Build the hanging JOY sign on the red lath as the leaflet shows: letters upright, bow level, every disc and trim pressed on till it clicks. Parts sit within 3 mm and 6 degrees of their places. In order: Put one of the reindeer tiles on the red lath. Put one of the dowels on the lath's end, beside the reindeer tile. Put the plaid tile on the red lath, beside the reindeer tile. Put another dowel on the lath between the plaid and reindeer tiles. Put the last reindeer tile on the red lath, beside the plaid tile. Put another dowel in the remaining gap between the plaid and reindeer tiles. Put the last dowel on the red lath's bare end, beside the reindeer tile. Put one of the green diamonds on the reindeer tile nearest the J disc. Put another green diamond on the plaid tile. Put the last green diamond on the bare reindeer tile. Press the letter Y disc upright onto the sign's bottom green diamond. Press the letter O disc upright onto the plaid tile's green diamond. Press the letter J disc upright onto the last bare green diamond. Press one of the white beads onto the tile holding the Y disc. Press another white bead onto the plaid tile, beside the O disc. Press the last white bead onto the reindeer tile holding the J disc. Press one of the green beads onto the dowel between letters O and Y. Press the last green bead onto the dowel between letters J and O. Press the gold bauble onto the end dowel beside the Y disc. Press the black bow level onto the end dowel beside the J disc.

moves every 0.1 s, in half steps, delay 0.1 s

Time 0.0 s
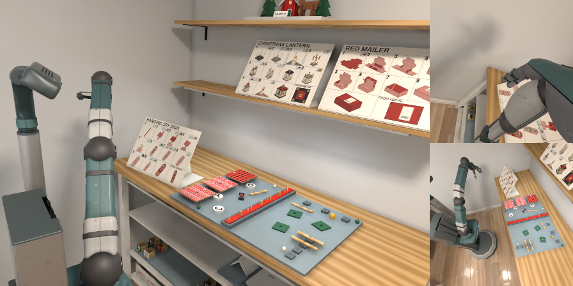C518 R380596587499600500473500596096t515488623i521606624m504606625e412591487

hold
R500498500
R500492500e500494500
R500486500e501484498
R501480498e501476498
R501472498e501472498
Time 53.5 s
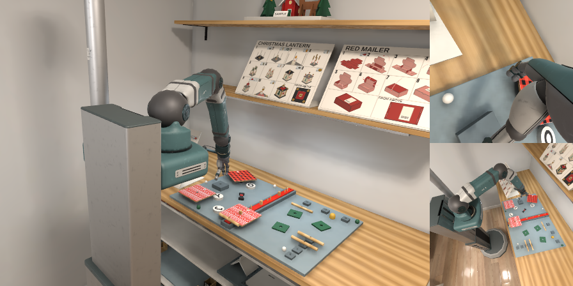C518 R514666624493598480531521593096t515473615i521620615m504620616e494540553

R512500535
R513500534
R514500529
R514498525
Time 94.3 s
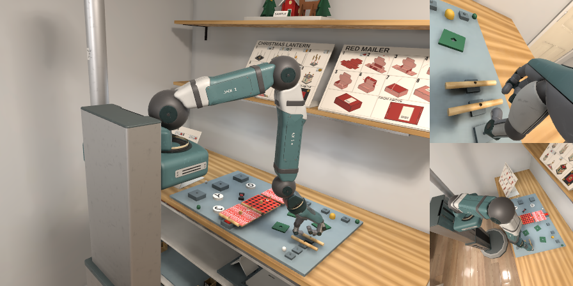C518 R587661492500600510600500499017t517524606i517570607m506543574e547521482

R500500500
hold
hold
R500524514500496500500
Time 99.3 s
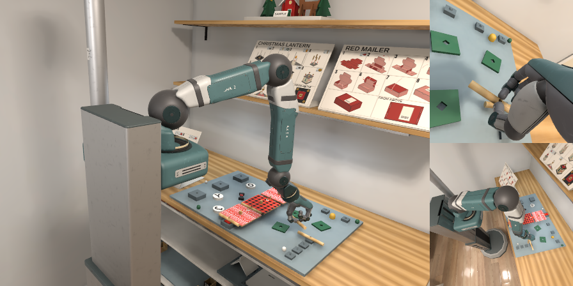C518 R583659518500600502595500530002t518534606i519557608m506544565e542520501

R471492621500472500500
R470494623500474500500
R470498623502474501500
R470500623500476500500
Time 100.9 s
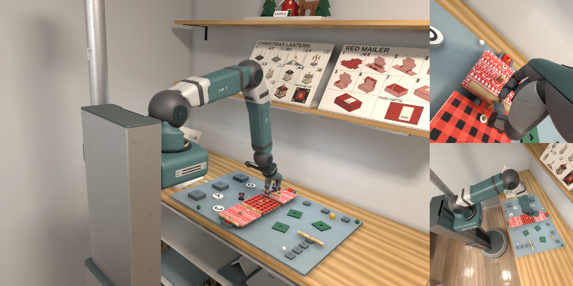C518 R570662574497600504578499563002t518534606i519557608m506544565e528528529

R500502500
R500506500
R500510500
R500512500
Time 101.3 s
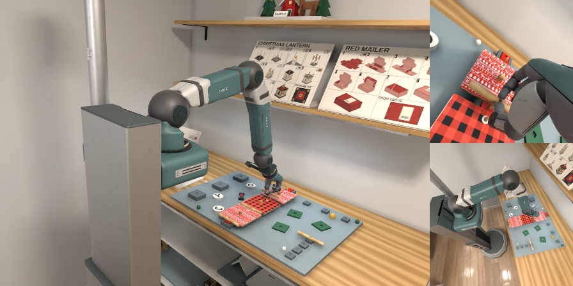C518 R570663574496600506579499561002t518534606i519557608m506544565e528529529

R498512499
R500512500
R500514500
R500514500
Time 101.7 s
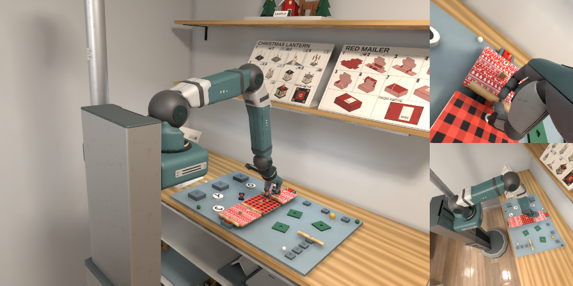C518 R570666574496600506579499561002t518534606i519557608m506544565e529532529

R500514500
hold
hold
R500504500
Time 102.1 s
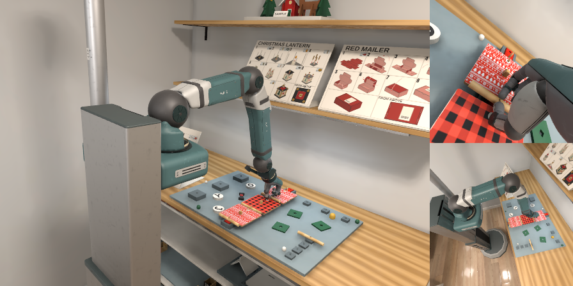C518 R570668574496600506579499561001t518534606i519557608m506544565e529533529

hold
Ri500497498
Rt500501500i500499500
Rt500499500i500501500
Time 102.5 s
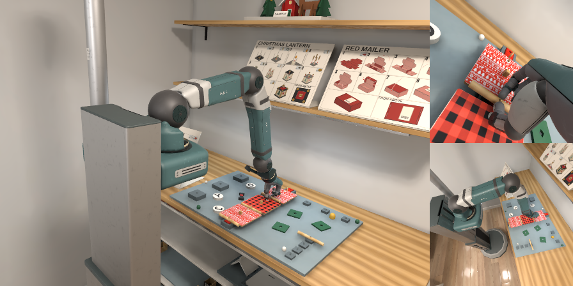C518 R570668574496600506579499561001t518534606i518557608m506544565e529533529

Rt500496500i500503500
Rt500495500i500505500
hold
Rt500496501
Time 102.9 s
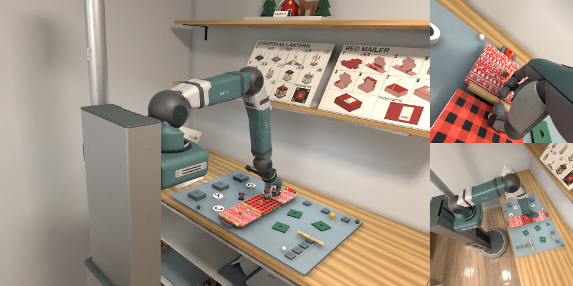C518 R570668574496600506579499561006t517532605i519561608m506544565e529533530

Rt500496502
Rt500496502
Rt500496503
Rt500496503
Rt500496503
Rt500495503
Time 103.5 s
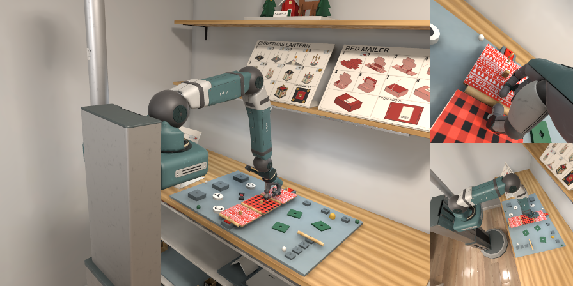C518 R570668574496600506579499561008t518530606i519562608m506544565e529533529

R497502498t500491502i499505499m500500502
R499480494t500490502m500499505
R503460485500502500500t499491502m500500506
R517456448500510500500t499498500m500500506
R533468408498516499500t500505499m500500505
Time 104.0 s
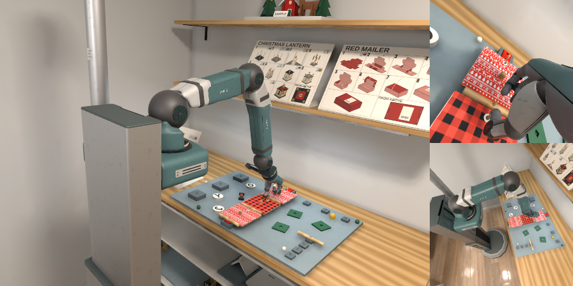C518 R571662572496600506580499560019t517521608i518567607m506544570e529527527

R541482385497518498500
R545490380497520498500
R543494379496522499500
R544494377496522499500
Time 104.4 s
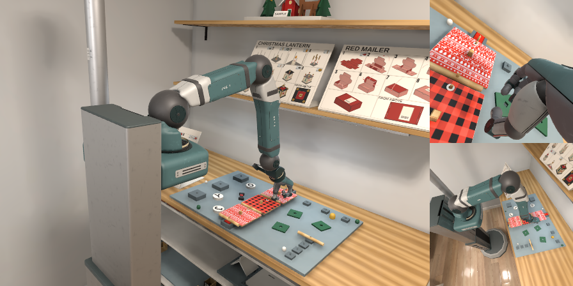C518 R579659549498600505588499548014t517526607i518567607m506544574e536522514

R544498377496522499500t500501500
R544500377496522499500
R546502378497524498500
R544504377497524498500
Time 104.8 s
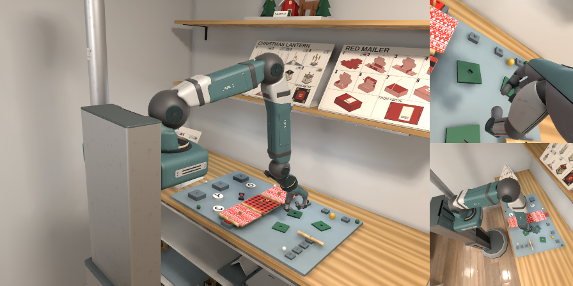C518 R587658525499600503594500534013t517527607i518567607m506544574e543520500

R544512377496522499500
R541516385496520499500
R525512425497514500500
R510504468
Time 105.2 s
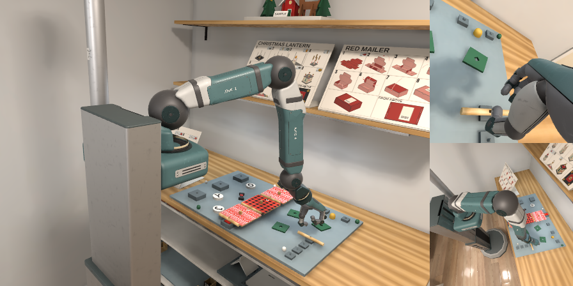C518 R596661502500600501598500518013t517527607i518567607m506544574e547523488

hold
hold
R498522510498496499500
R496544524500494500500
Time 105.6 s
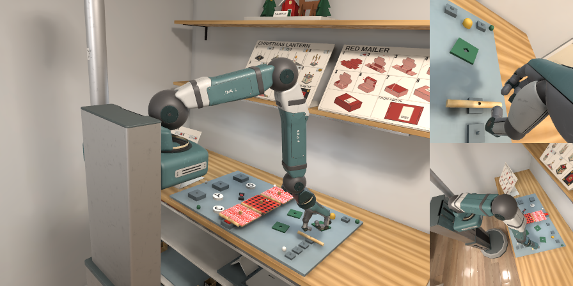C518 R596661500500600500598500518013t517527607i518567607m506544574e547524488

R494546523
R498534510500498500500
R499528502
R500524500
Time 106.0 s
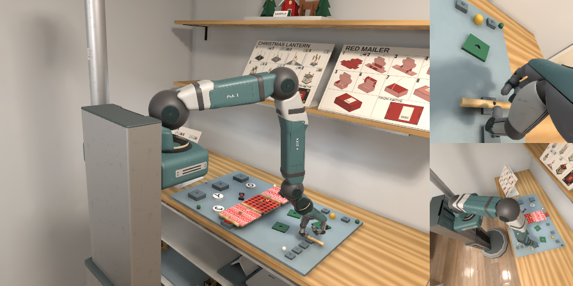C518 R596670504500600500598500520013t517527607i518567607m506544574e549532490

R502516501
hold
hold
R498498499
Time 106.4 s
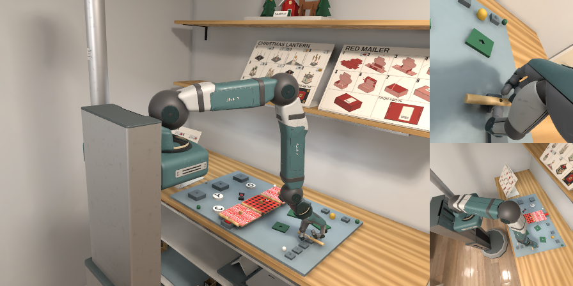C518 R596672504500600500598500520013t517527607i518567607m506544574e550534490

Rt500504500i500495501
hold
Rt500504500i500495500
R500500500i501494500
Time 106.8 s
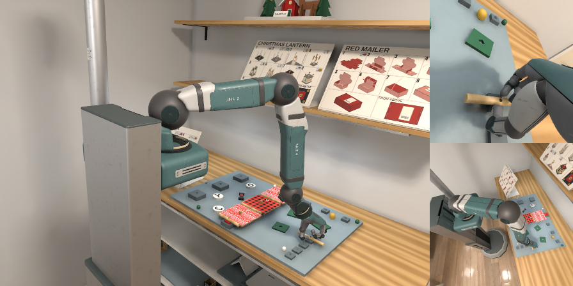C518 R596672504500600500598500520008t517530607i518563608m506544574e549534490

Rt500502500i501494500
Rt500502500i501494500
Rt500503500i500494500
Rt500503499i500499499
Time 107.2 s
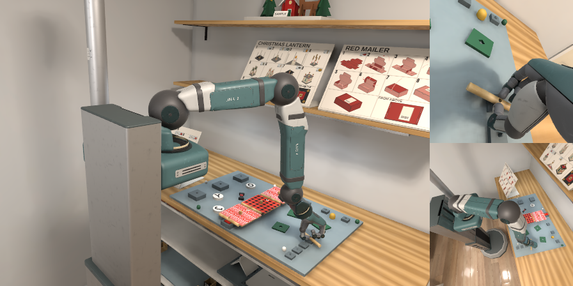C518 R596672504500600500598500520002t517533607i519557609m506544574e549534490

Rt500500499i500498498
Rt501502498i501496497m500500497
Ri501495497
Ri501495498m500500497
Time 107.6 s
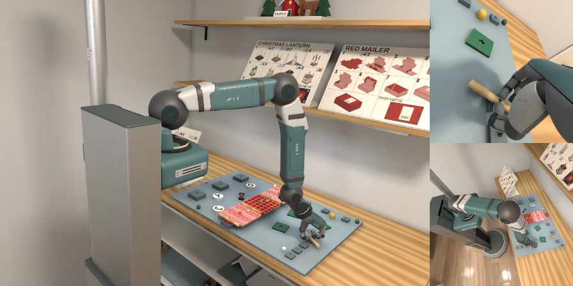C518 R596672504500600500598500520001t518534606i518556608m506544572e550534490

Rt500503499m500500497
Rm500500497
Rm500500497
hold
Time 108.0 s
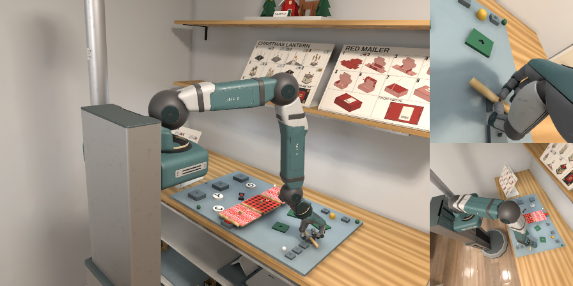C518 R596672504500600500598500520001t518534606i519556609m506544569e549534490

Ri501495497m500500497
hold
hold
R500494500
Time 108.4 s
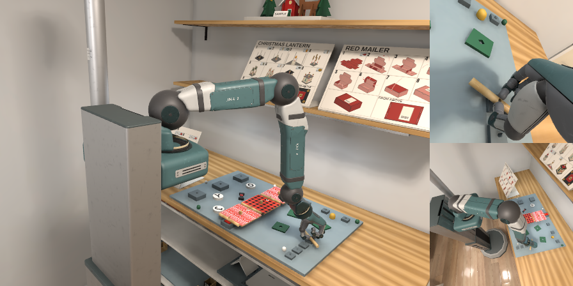C518 R596672504500600500598500520001t518534606i519556609m507544565e549534490

R500484500
R500474500
R500466507
R499458543500492500500
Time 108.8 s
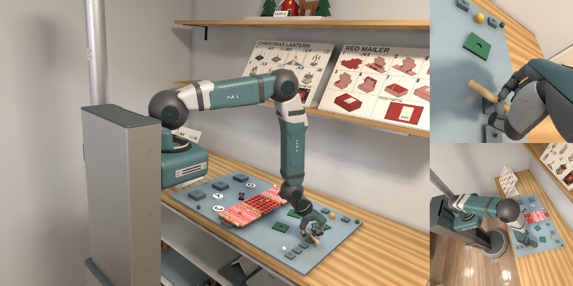C518 R596668504500600500598500521001t518534607i519556608m507544565e548529490

R499454582500482500500
R499462609500478500500
R498476621500476500500
R499486624500476500500
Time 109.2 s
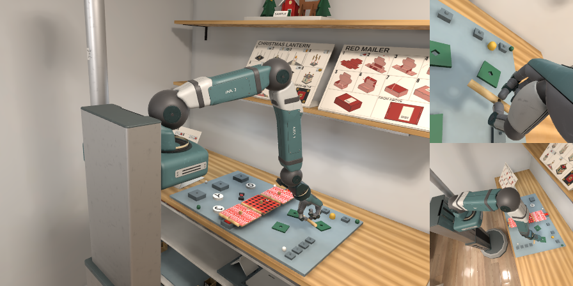C518 R596660524500600500594500534001t518534607i519556608m507544565e544524501

R498490625500478500500
R497492627502478501500
R496492629500480500500
R497494627501480498500
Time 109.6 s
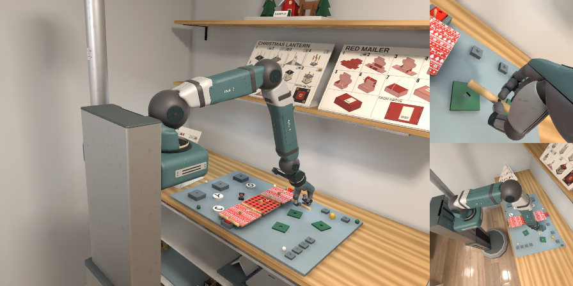C518 R595658549499600500587501549001t518534607i519556608m507544565e539526513

R496496624501480498500
R496500624500482500500
R495500626502484501500
R497502627503484500500
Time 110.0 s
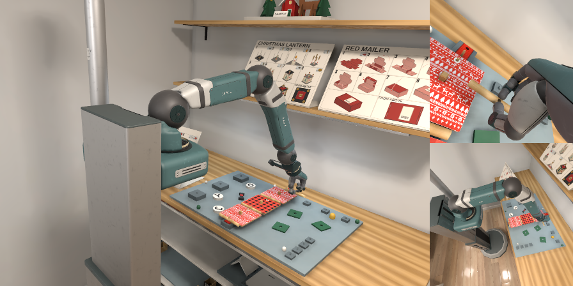C518 R595658575499600500580501560001t518534607i519556608m507544565e534533523

R496506621501484498500
R497516603501486498500
R498524577501490498500
R497520542
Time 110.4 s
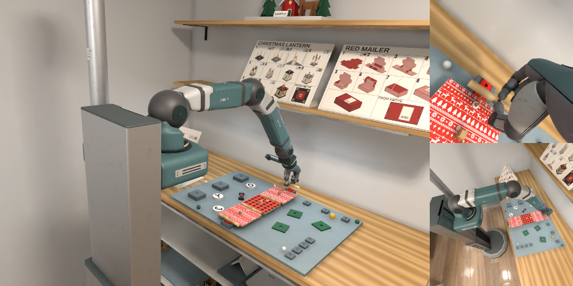C518 R595661596500600500574500568001t518534607i519556608m507544565e530546531

hold
hold
hold
R503502502494504513500
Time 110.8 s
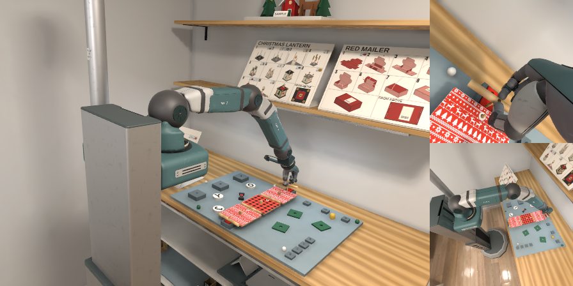C518 R594662598500600501573500568001t518534607i519556608m507544565e530549531

R505502503487508522500
R503500502489506516500
R502498501495502507500
hold
